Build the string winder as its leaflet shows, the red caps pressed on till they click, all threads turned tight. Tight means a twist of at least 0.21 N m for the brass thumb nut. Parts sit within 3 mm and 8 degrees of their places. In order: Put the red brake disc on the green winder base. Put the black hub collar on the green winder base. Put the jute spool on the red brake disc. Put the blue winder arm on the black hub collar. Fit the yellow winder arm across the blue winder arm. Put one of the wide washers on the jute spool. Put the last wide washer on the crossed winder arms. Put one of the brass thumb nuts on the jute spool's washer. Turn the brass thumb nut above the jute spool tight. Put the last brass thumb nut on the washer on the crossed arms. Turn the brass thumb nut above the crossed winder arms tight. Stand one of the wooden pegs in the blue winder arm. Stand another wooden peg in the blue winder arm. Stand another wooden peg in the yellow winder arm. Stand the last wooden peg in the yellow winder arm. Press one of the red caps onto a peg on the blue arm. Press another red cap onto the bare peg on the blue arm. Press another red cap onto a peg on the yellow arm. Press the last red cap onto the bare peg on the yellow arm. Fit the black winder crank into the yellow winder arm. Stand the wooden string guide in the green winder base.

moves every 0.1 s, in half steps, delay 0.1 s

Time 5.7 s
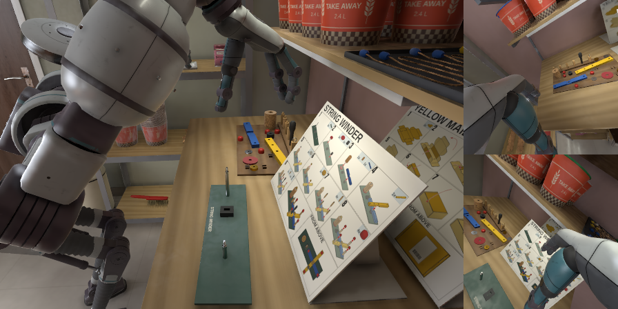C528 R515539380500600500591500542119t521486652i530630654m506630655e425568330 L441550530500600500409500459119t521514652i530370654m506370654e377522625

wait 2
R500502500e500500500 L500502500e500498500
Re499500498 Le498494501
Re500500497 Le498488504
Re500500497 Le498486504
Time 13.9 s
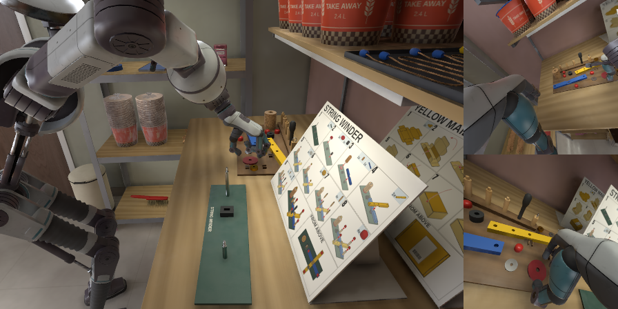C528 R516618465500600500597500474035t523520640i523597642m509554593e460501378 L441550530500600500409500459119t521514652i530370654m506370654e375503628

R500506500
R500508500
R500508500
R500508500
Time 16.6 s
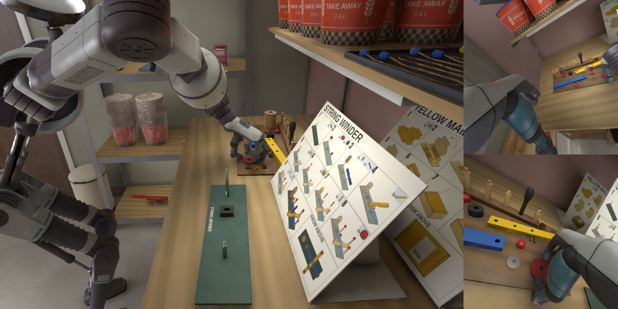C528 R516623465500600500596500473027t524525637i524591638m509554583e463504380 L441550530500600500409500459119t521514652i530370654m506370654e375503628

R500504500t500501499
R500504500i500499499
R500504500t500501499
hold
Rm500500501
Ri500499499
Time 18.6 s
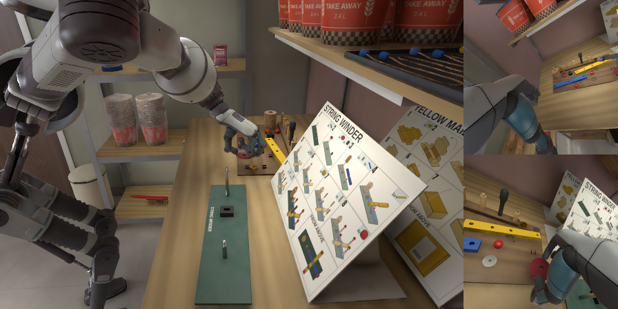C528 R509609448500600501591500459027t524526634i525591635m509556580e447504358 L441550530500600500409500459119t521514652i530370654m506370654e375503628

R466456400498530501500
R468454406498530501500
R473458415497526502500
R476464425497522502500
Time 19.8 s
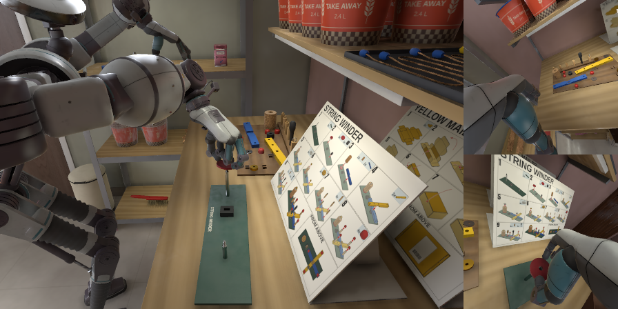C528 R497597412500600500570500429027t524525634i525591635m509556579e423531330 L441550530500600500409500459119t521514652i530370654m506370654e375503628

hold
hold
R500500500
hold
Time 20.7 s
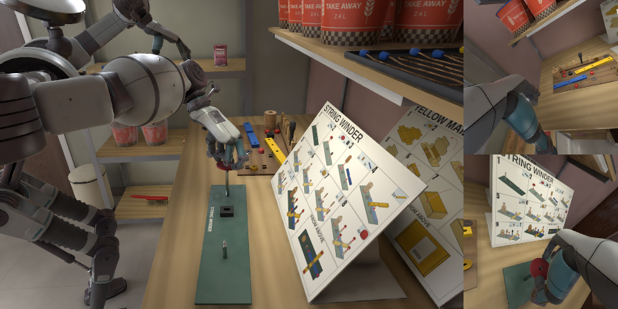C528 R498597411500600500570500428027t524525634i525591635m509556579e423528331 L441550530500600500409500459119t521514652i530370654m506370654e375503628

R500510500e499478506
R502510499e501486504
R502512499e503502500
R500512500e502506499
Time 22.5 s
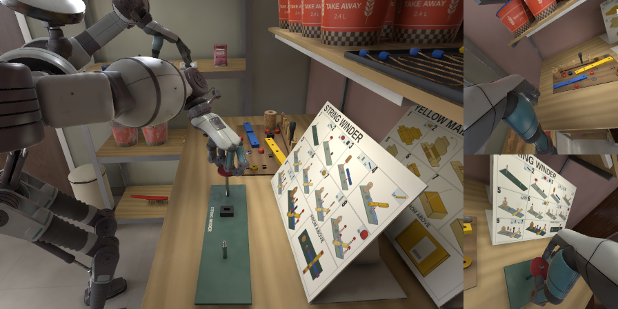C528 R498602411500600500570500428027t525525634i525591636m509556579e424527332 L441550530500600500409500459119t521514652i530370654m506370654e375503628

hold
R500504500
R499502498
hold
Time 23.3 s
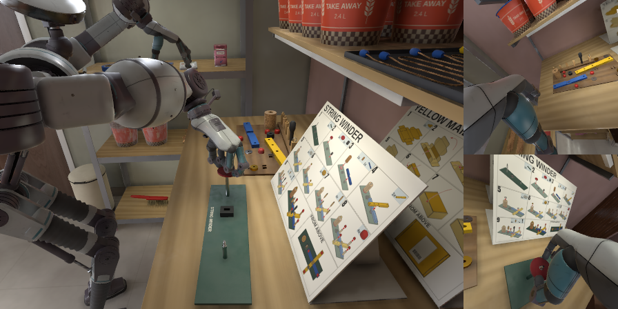C528 R498602411500600500570500429027t526525634i525591636m509556579e423527331 L441550530500600500409500459119t521514652i530370654m506370654e375503628

R503504498
hold
R504502499
R503504500
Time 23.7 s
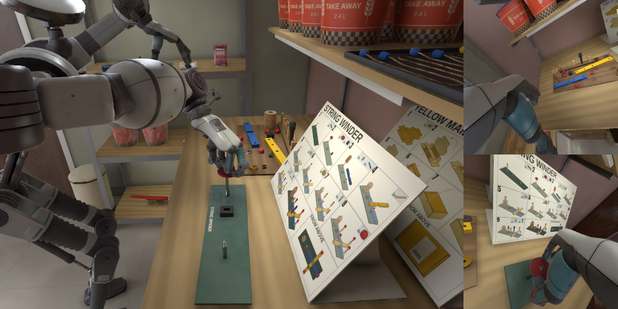C528 R498603411500600500570500429027t526525634i525590635m509556579e424527331 L441550530500600500409500459119t521514652i530370654m506370654e375503628

R503504500
hold
R500502500
hold
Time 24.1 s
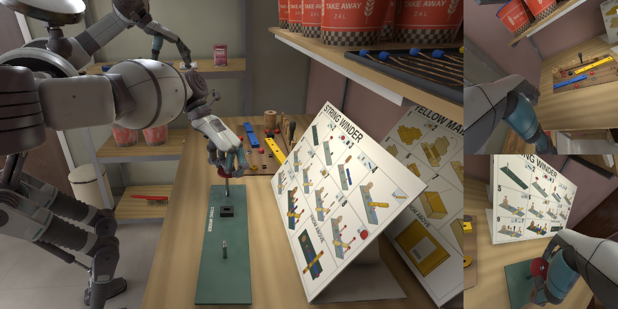C528 R498603411500600500570500429027t525525634i525590635m509556579e424528332 L441550530500600500409500459119t521514652i530370654m506370654e375503628

Rt499506499i501494498
hold
hold
hold
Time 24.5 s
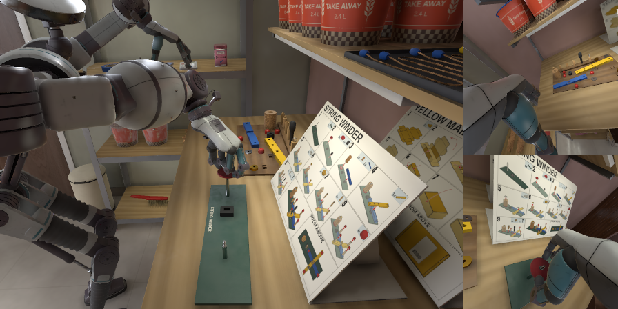C528 R498603411500600500570500428027t524525634i525590635m509556579e424528332 L441550530500600500409500459119t521514652i530370654m506370654e375503628

R500504500
R500508500
R500508500
R500506500
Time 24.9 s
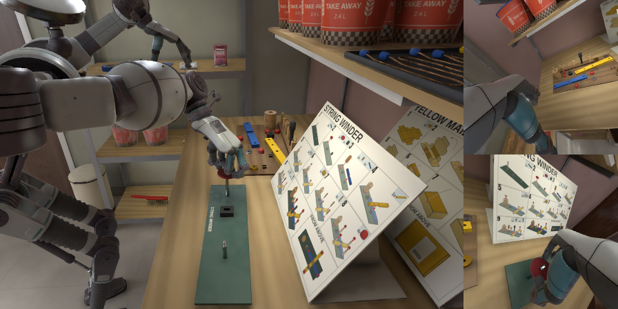C528 R498604411500600500570500428027t524525634i525590635m509556579e424528332 L441550530500600500409500459119t521514652i530370654m506370654e375503628

R500504500
hold
hold
R500508500
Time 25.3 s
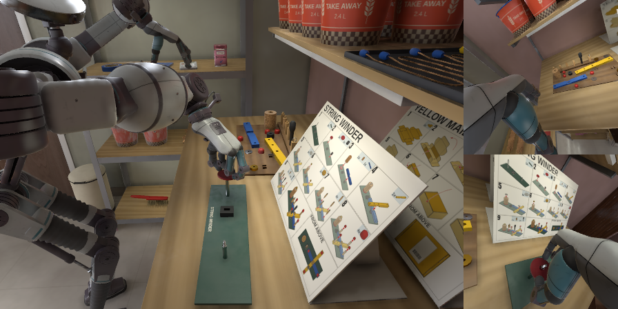C528 R498605411500600500570500428027t524525634i525590635m509556579e424529332 L441550530500600500409500459119t521514652i530370654m506370654e375503628

R500516500
R500530500
R500542500
R499548498
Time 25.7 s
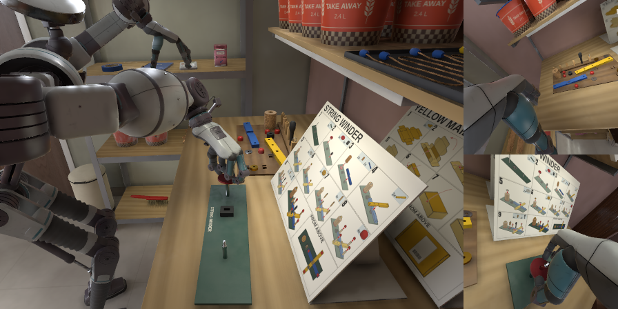C528 R498611411500600500570500429027t524525634i525590635m509556579e425532332 L441550530500600500409500459119t521514652i530370654m506370654e375503628

R499546498
R500540500
R500532500
R502520499
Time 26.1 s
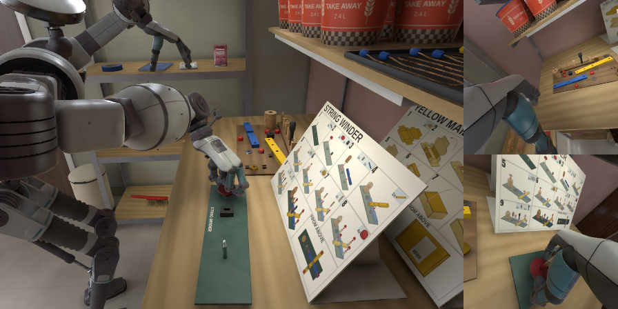C528 R498619411500600500570500429027t524525634i525590635m509556579e427536332 L441550530500600500409500459119t521514652i530370654m506370654e375503628

R500512500
R500506500
hold
hold
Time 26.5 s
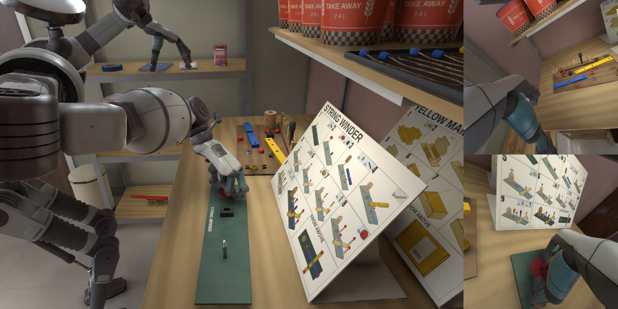C528 R498621411500600500570500429027t524525634i525590635m509556579e427536332 L441550530500600500409500459119t521514652i530370654m506370654e375503628

hold
R500506500
R500510500
R500512500
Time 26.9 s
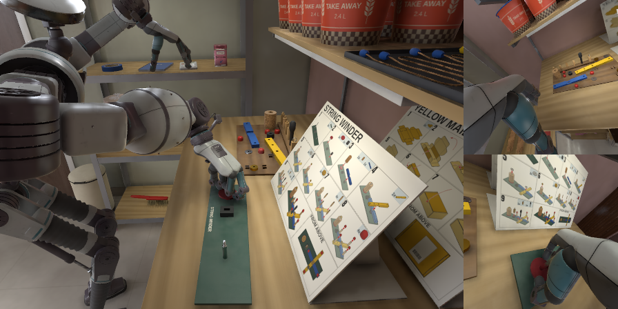C528 R498622411500600500570500429027t524525634i525590635m509556579e428536332 L441550530500600500409500459119t521514652i530370654m506370654e375503628

R502510499
hold
R500500500
hold
Rt501507498
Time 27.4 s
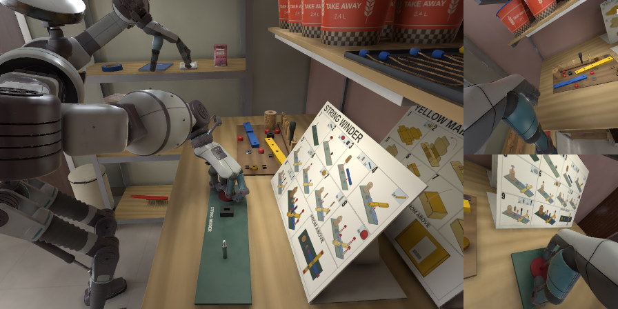C528 R498623411500600500570500429027t524525634i525590635m509556579e428536333 L441550530500600500409500459119t521514652i530370654m506370654e375503628

hold
hold
hold
Rt500505499i500496499
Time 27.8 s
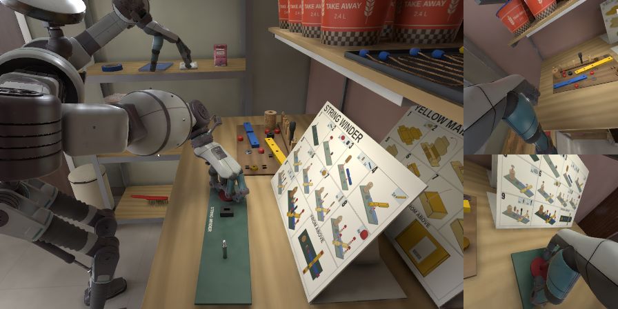C528 R498623411500600500570500429027t524525634i525590635m509556579e428536332 L441550530500600500409500459119t521514652i530370654m506370654e375503628

Rt500502500i500498500
Rt500499500i500501500
hold
Rt500499500i500502500
Rt500498500i500502500m500499502
Rt499497503i499504504m500499507
Rm500498509
R500498500m500499509
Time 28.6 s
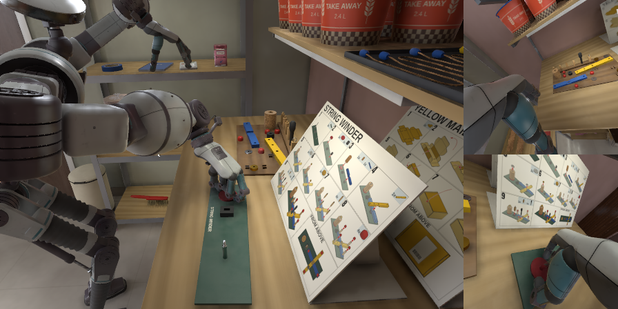C528 R498623411500600500570500429031t524522636i524593637m509555583e428536332 L441550530500600500409500459119t521514652i530370654m506370654e375503628

R500494500
R500486500i499502501
R500470500m500501502
R500454500
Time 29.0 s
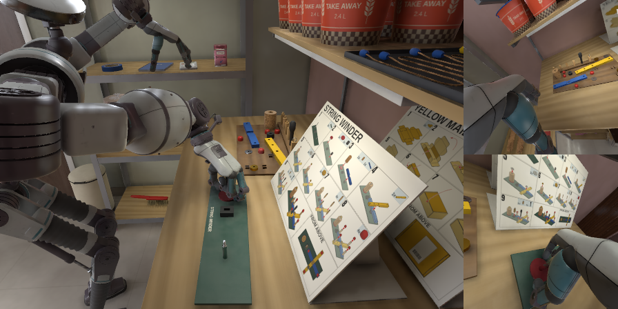C528 R498620411500600500570500429033t523521637i524595639m509554590e427536332 L441550530500600500409500459119t521514652i530370654m506370654e375503628

R500458500m500500502
R499470498
R500486500
hold
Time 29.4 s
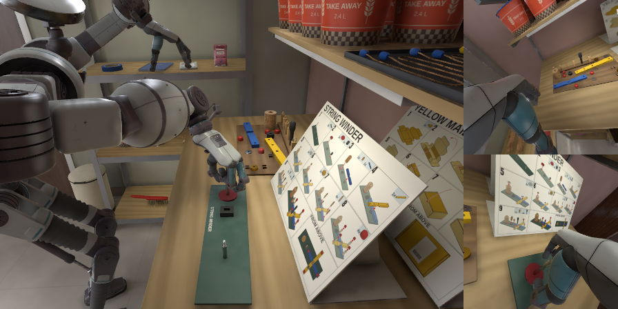C528 R498613411500600500570500429033t523521637i523595639m509554592e425536331 L441550530500600500409500459119t521514652i530370654m506370654e375503628

hold
Rm500500501
hold
Rt501498503i500503504m499500504
Rt501489511i501514512m498505523
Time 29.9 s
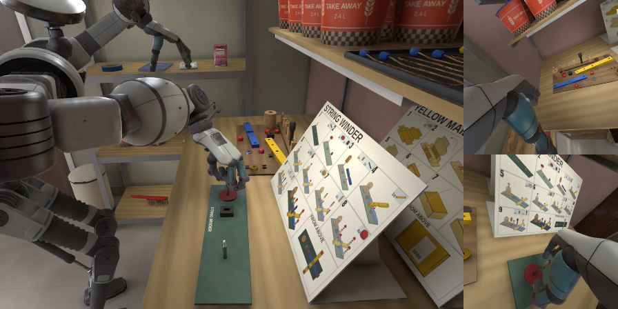C528 R498613411500600500570500429033t524521638i523596640m509554594e425535331 L441550530500600500409500459119t521514652i530370654m506370654e375503628

Rt503477515i503526515m497530550
Rt497470511i505529509m498559555
Rt499477504i506518502m499570537
Rt498487499i504508499m499544512
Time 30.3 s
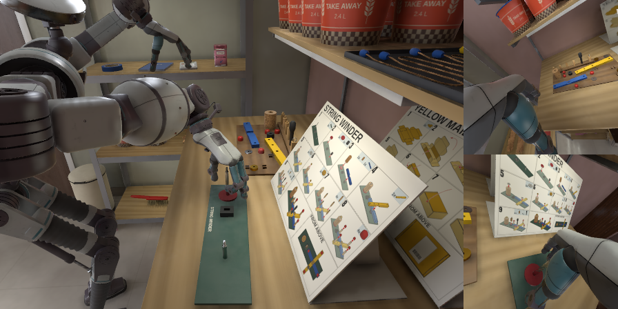C528 R498613411500600500570500429105t523491653i528627654m506606654e425535331 L441550530500600500409500459119t521514652i530370654m506370654e375503628

Rt499495499m500524501
Rm500509500
Rm500506500
Rt499500500
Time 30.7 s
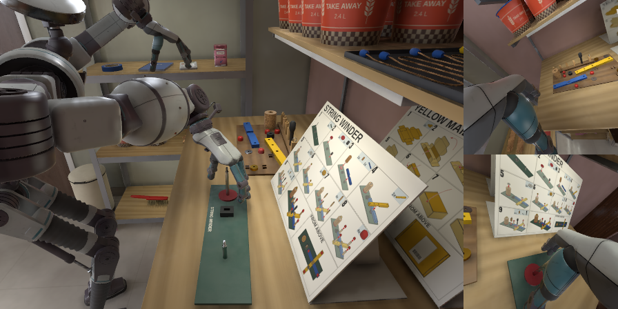C528 R498613411500600500570500429119t522486652i530630653m506630655e425535331 L441550530500600500409500459119t521514652i530370654m506370654e375503628

Rt499507502i500499501m500499500
R502496503500496500500t499510501i500495501m500495500
R506490511500494500500t500513501i500492501m500492500
R514484525500486500500t500512500i500491500m500490500
R519480541500480500500t500511500i500494499m500489500
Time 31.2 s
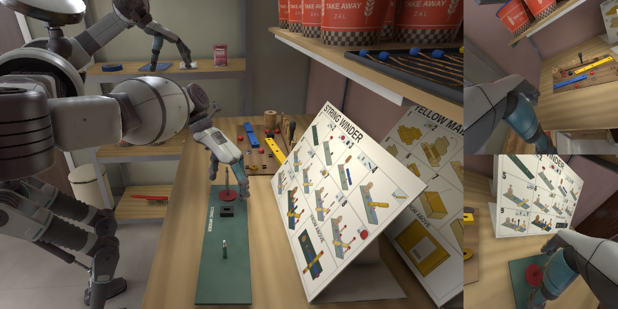C528 R499611413500600500572500431103t521498653i529620656m506624654e427533332 L441550530500600500409500459119t521514652i530370654m506370654e375503628

R526478561500472500500t500511500m500489500
R530482578500464500500t500511500i500496499m500489500
R533486588500460500500t500511500i500493500m500489500
R534490590502458499500t500511500i500490500m500489500
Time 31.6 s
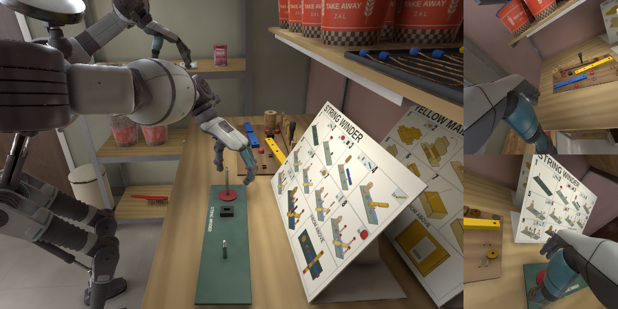C528 R504607427499600499586500449081t521511653i529614655m506610654e436515343 L441550530500600500409500459119t521514652i530370654m506370654e375503627

R535494592503458500500t500510500i500489500m500489500
R535496592503458500500t500508500i500490500m500489500
R537496590502458499500t500507500i500490500m500489500
R538498589503458498500t500501500i500490500m500495500
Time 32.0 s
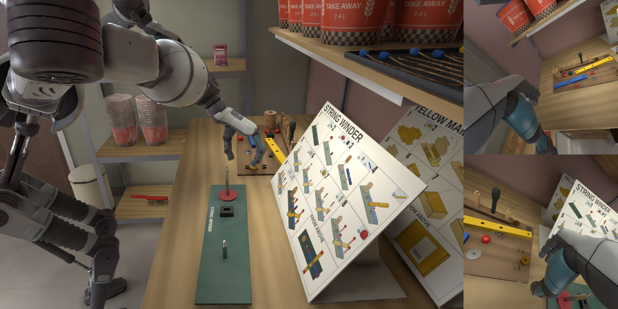C528 R511606447499600499598501478056t521522653i529601655m506597655e445505356 L441550530500600500409500459119t521514652i530370654m506370654e375503627

R540498588503458498500t500501500i500494500m500495500
R541498587502458499500t500501500i500495500m500498500
R541498587503456500500t500501500i500498500m500499500
R540498588503456500500t500505499i500496499m500498499
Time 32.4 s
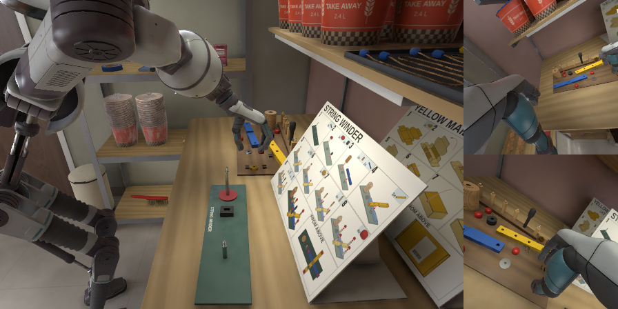C528 R520606466499600498600501509047t521524653i529593655m506591655e454500370 L441550530500600500409500459119t521514652i530370654m506370654e375503627

R540498585503456498500t500501500i501498500m500499500
R539496586503456498500t500502500i500497500
R537498585502456499500t500499500i500499500
R537498585502456499500
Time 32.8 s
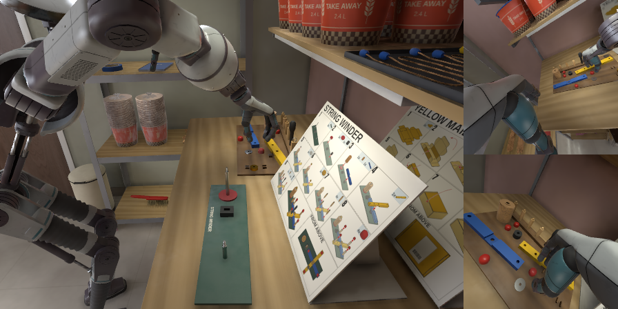C528 R527606486499600499591501541043t521526653i530590655m506590654e461497384 L441550530500600500409500459119t521514652i530370654m506370654e375503627

R537502585502456499500t500499500e536516553
R538502582503458498500i500501500e540542542
R536508573503462500500e538546539
R534514564503466500500
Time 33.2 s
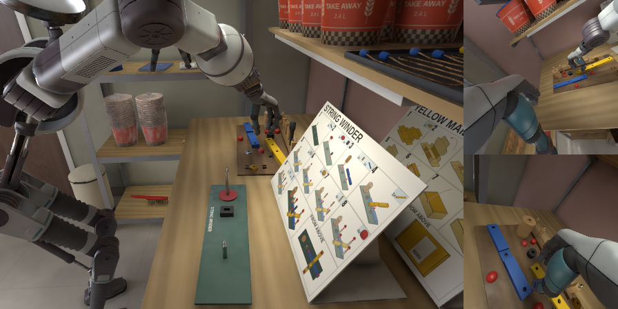C528 R534607504500600499574501567043t521526653i530590654m506590654e469503395 L441550530500600500409500459119t521514652i530370654m506370654e375503628

R529514554502472499500
R522516539502480499500
R517512525502486499500
R513510513502492499500
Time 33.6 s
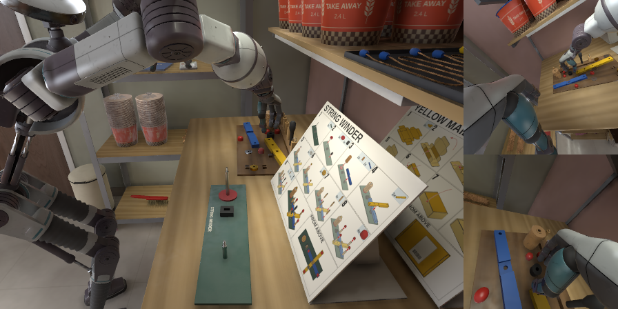C528 R539610515499600499560501580044t521526653i530590654m506590654e475510402 L441550530500600500409500459119t521514652i530370654m506370654e375503628

R506504505
hold
hold
hold
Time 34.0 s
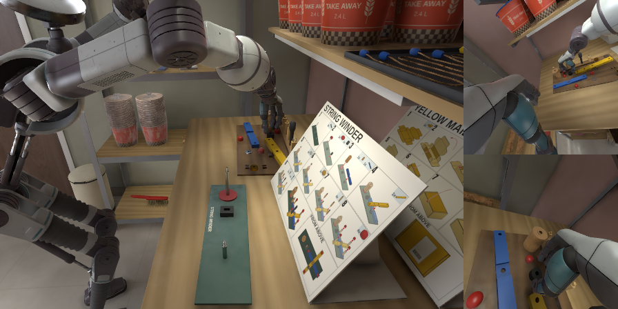C528 R540611517500600499558501581044t521526653i530590654m506590654e475511403 L441550530500600500409500459119t521514652i530370654m506370654e375503628

hold
R501510502e504512499
R501518502e506522495
R500528500e510534493
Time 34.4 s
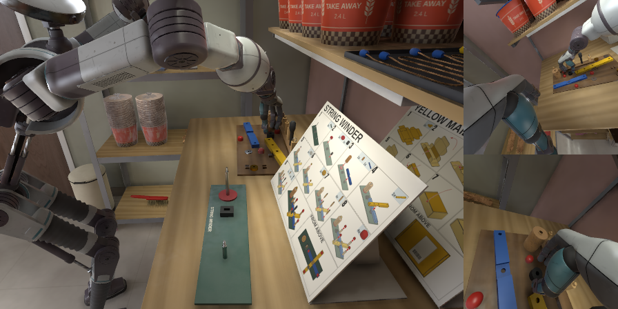C528 R540613517500600499558501581044t521526653i530590654m506590654e476513402 L441550530500600500409500459119t521514652i530370654m506370654e375503628

R503530500
R500526500
R498516501
hold
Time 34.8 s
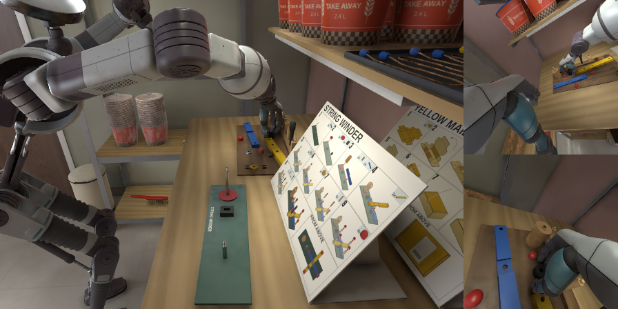C528 R540618517500600499558501581044t521526653i530590654m506590654e477517402 L441550530500600500409500459119t521514652i530370654m506370654e375503628

hold
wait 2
Rt500501500i500499500m500498500
Rt500505500i500495500m500495500
Rm500495500
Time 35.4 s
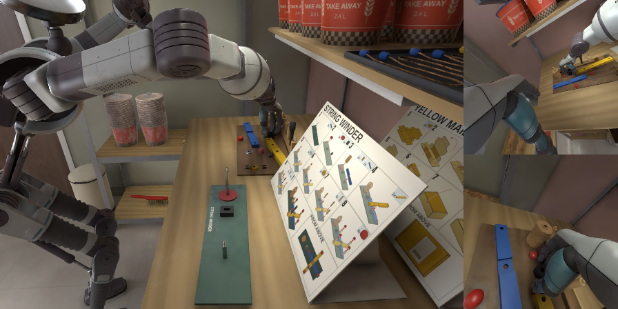C528 R540618517500600499558501581041t521527653i530589654m506588654e477517402 L441550530500600500409500459119t521514652i530370654m506370654e375503628

Rt500504500i500495500m500495500
Rt500504500i500495500m500495500
Ri500495500m500495500
Rt500504500i500495500m500495500
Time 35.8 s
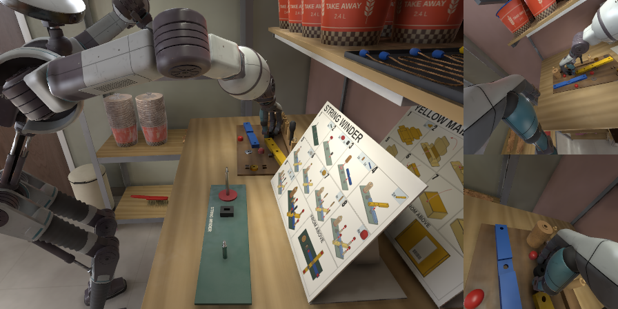C528 R540618517500600499558501581029t522532653i529582655m506581655e477517402 L441550530500600500409500459119t521514652i530370654m506370654e375503628

Rt500504500i500495500m500495500
Rt500504500i500495500m500495500
Rt500499500i500495500m500500499
Rt500504499i500499499m500499499
